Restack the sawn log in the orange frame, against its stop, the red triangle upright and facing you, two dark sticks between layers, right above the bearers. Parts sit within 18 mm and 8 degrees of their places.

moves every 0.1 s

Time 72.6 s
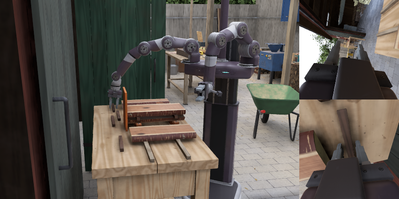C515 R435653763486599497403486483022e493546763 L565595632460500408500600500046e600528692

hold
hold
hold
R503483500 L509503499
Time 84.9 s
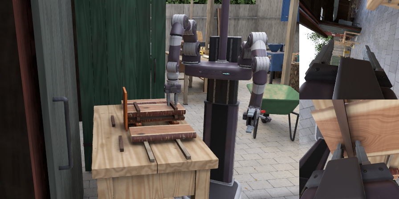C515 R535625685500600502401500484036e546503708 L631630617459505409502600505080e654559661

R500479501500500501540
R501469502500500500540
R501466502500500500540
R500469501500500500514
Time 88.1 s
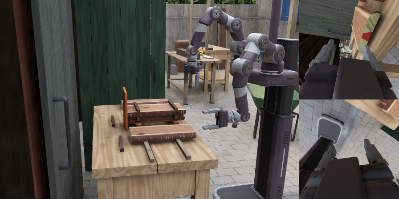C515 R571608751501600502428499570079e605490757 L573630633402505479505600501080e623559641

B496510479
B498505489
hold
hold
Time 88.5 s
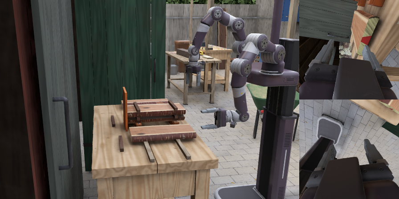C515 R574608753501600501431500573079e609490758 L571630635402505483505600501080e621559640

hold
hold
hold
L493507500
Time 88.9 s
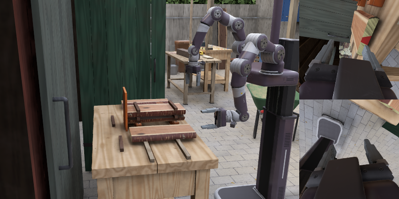C515 R574608753501600501431500573079e609490758 L571631635402505483505600501080e621559640

L485515500
L480517500
L481513499
L489507500
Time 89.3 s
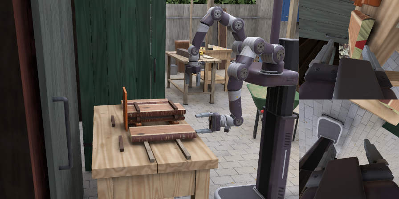C515 R574608753501600501431500573079e609490758 L563637635402505483505600501080e619565643

hold
hold
hold
L500499500500501500500
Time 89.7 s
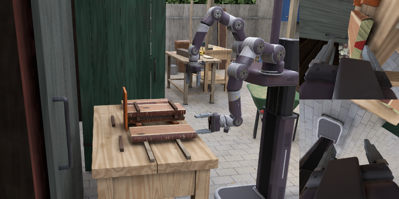C515 R574608753501600501431500573079e609490758 L563637635402505483505600501080e619566644

L500499500
L497501499
L492506499
L488508498
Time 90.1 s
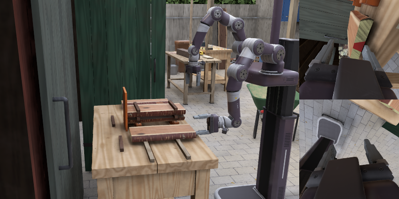C515 R574608753501600501431500573079e609490758 L561639634401505484505600501080e618567644

L489507498
L485504498
L478502497500500501500
L472500496499500502500
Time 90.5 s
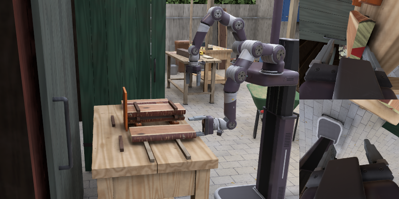C515 R575608753501600501431499573079e609490758 L554641633401504484504600501080e617570645

L469500495499500503500
L473500496
L481500497500500502500
L489500498
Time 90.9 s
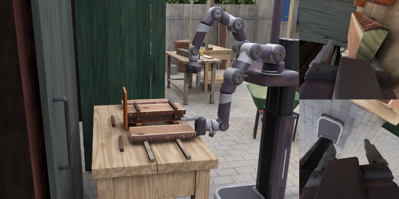C515 R574608753501600501431500573079e609490758 L543640631401501484501600500079e615573647

L494500499
L498500500500500500460
L499500500500500500460
L500497500500500501460
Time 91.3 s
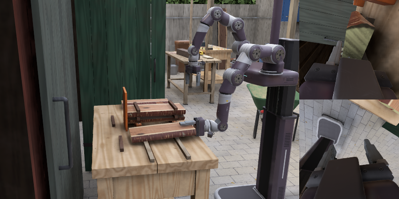C515 R574608753501600501431500573079e609490758 L542641631401501484502600500038e614573647

L501494500500500501460
hold
hold
hold
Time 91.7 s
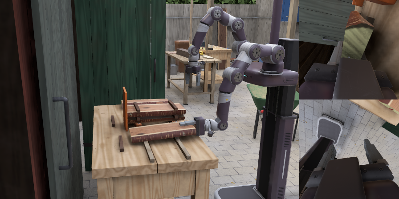C515 R574608753501600501431500573079e609490758 L542641631401504484504600500035e614571647

L500494501
hold
hold
hold
R507496515 L502482500
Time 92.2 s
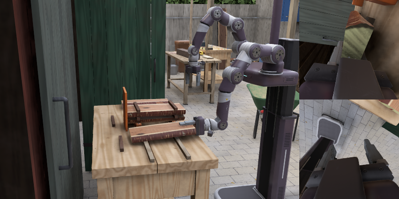C515 R574608753501600501431500573079e609490758 L542641631401505484505600500035e614571647

R513493531 L504468500
R520490547 L507451500499500507500
R525488559500499500460 L510441501498500509500
R527486565500499500460 L510437507498500509500
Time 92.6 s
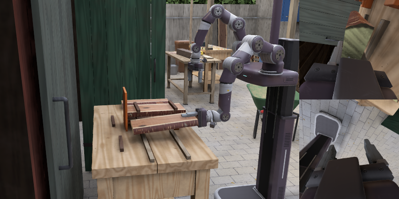C515 R581604770501600501431500572071e614485768 L545626631401505485505600501035e613555645

R527486566500499500465 L508441515498500510500
R526486566500498500500 L503450530498500509500
R526487566 L498458542498501508500
R526487566501498500500 L495468551499502508500
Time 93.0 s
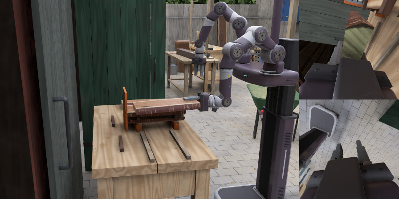C515 R590599793500600500430500571039e624481782 L547608639402501482501600500035e612538655

R526487566501497500500 L493475555499502508500
R527486567501497500500 L494483558
R527486566 L496489558
R526486563501499500500 L499497556499503506500
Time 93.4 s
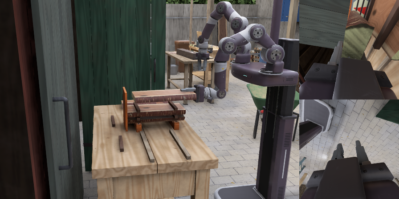C515 R602593824499600499427500569036e632480794 L545601664402499482499600500035e611534675

R525487559 L501502551
R520489547 L503507538
R516492535 L504507526499502505500
R509495518 L503504512
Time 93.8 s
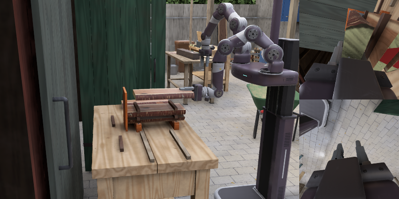C515 R611590844499600499427500568036e636482802 L545605682401497484497600499035e612538689

R505497506 L502499503
hold
hold
hold
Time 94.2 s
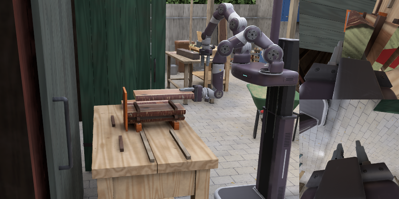C515 R611589846500600500427500568036e637482803 L545606682401498484498600500035e612539690

hold
L501494500
R503498499 L501494500
R503498499
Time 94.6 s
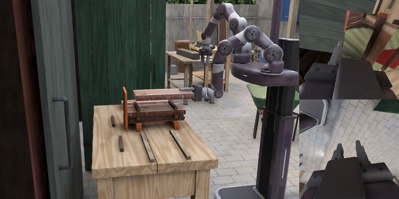C515 R612589846500600500427500568036e637482803 L545606683401498484498600499035e612539690

hold
hold
L498502499499500504500
L495510499499500503500
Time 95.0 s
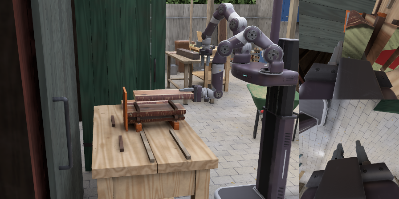C515 R612589846500600500427500568036e637482803 L544607683401498484499600499035e612539690

L496517499500501502500
L498518499500501502500
L500517499500500502500
L501512500500499502500
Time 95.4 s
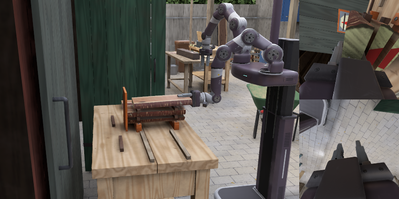C515 R612589846500600500427500568036e637482803 L543616683401502485502600500034e611546689

L502506500
L503504500500501501511
L502500499
L503501499
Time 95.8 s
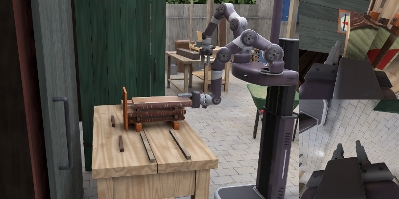C515 R612589846500600500427500568036e637482803 L543616683401499485499600500045e610549690

hold
L502501499
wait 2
L503502499
L506503499
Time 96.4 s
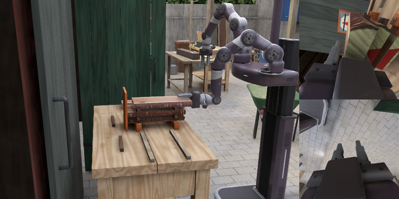C515 R612589846500600500427500568036e637482803 L543616683401500485500600500045e611549690

L519503501500499499500
L532501504
L539499506500499500500
L539499506
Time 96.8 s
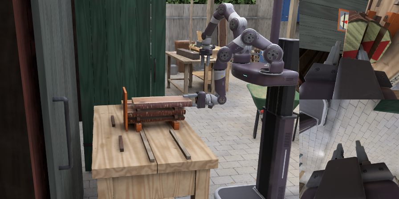C515 R612589846500600500427500568036e637482803 L553617685401501484501600500045e614548693

L529499504500499500500
L517497501
L508488499
L502480498
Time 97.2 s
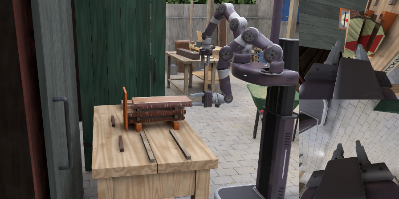C515 R612589846500600500427500568036e637482803 L562615686401501483501600500045e617546697

L495483497
L488493496
L481499494
L476500493
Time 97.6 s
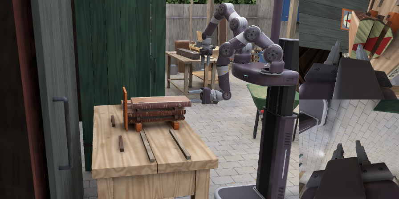C515 R612589846500600500427500568036e637482803 L557611685401501484501600500045e615542695

L477499493
L484499495
L492500498
hold
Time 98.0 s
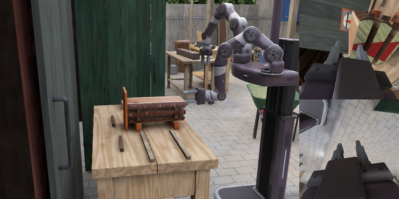C515 R612589846500600500427500568036e637482803 L550611683401501483501600500045e613542692

L500499499
hold
L502499499
L511499501
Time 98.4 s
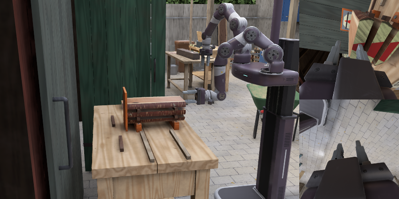C515 R612589846500600500427500568036e637482803 L550611683401501483501600500045e613542692

L523499503
L535499505
L540498506
L536498505
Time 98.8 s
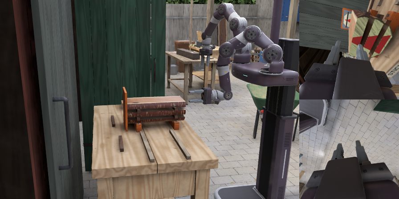C515 R612589846500600500427500568036e637482803 L562611685401501483501600500045e617542697

L528499504
L516500501
hold
hold
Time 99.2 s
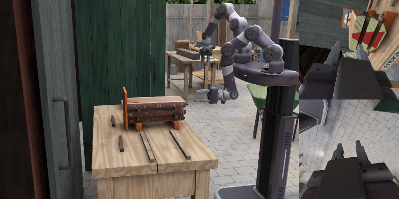C515 R612589846500600500427500568036e637482803 L570611686401501483501600500045e620543700

hold
hold
hold
L501500500
L501501499
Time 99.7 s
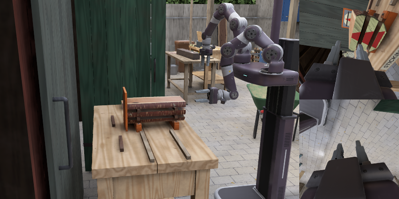C515 R612589846500600500427500568036e637482803 L570611686401501483501600500045e620543700

hold
hold
hold
B501500502
B503499508
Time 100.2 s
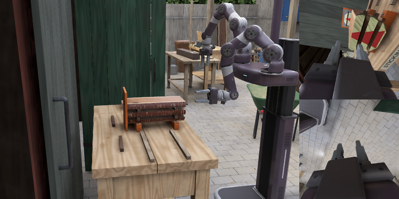C515 R612589846500600500427500568036e637482803 L570612686401501483501600500045e620543700

B506499516
B510498525
B513498534
B516497542
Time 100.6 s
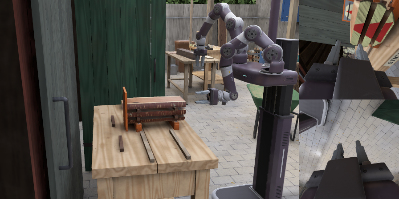C515 R600589841500600500422500563036e627482800 L569611679403501477501600500045e618543696

B519497550
B522496556
B525496564
B526496568
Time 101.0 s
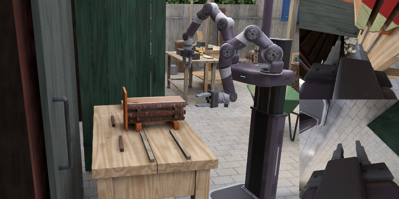C515 R569589824500600500412500548036e607482790 L568612658409501459501600500045e614543686

B528496574
B530496578
B532496582
B533496584
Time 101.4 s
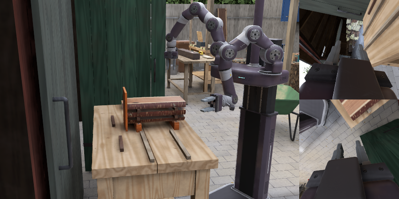C515 R535589794500600500403500526036e581482770 L573612633421501439501600500045e611543671

B533496585
B533496585
B533496585
B532496583
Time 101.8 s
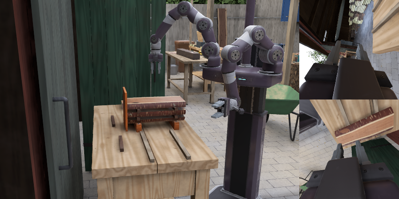C515 R508589754500600500400500502036e558482743 L584612608438501422501600500045e612543654

B531496582
B529496578
B528496574
B527496569
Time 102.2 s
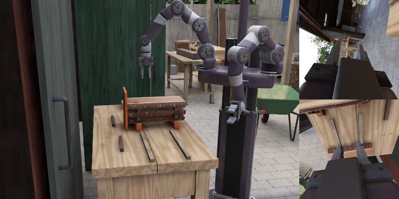C515 R493589714500600500402500479036e543482713 L599612588457501410501600501045e616543639

B525496563
B522497558
B519497549
B516497542
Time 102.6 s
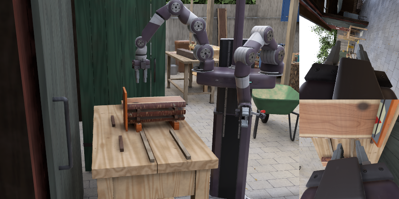C515 R487589683500600500407500464036e537482689 L613612576472501404500600501045e622543628

B513498534
B509499526
B506499517
hold
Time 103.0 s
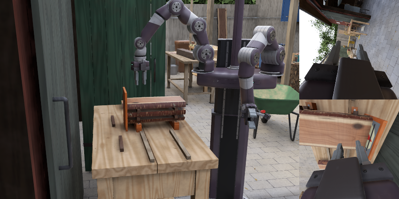C515 R487589670500600500409500458036e536482678 L619612572479501402500600501045e625543624

hold
hold
hold
hold
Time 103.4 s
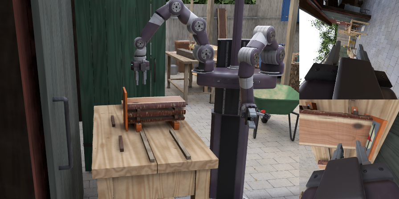C515 R487589671500600500409500458036e536482678 L619612572479501402500600501045e625543624

hold
R498503512
R494508526
R487515539
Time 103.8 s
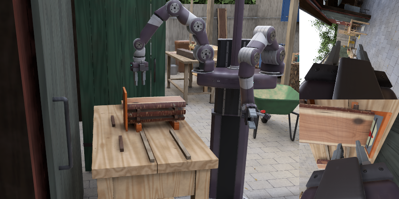C515 R485591676500600500409500458036e534483680 L619612572479501402500600501045e625543624

R480521546500502501500
R475527548500504502500
R471530546499505503500
R467532540499507504500
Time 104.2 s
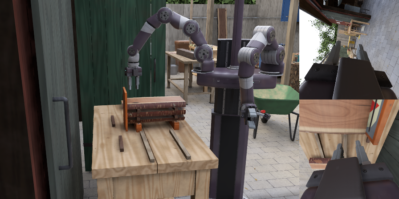C515 R473603697498600498407497463036e524493690 L619612572479501402500600501045e625543624

R464535535500509506500
R461539528500510506500
R459542521499510506500
R458545509499509506500
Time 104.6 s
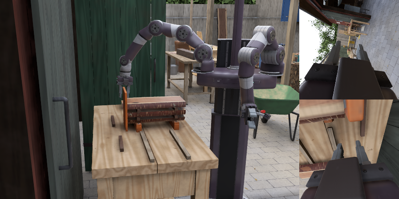C515 R457620708491600497403491476036e512510698 L619612572479501402500600501045e625543624

R460546499500507505500
R466545488500505504500
R473542482500503503500
R482534483
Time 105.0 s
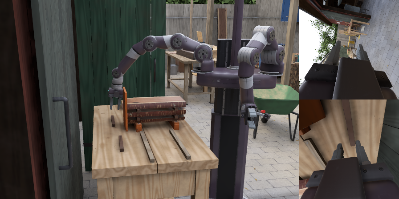C515 R445637704488599497402488482036e503533697 L619612572479501402500600501045e625543624

R490527488500501502500
R496515494
hold
R501499500
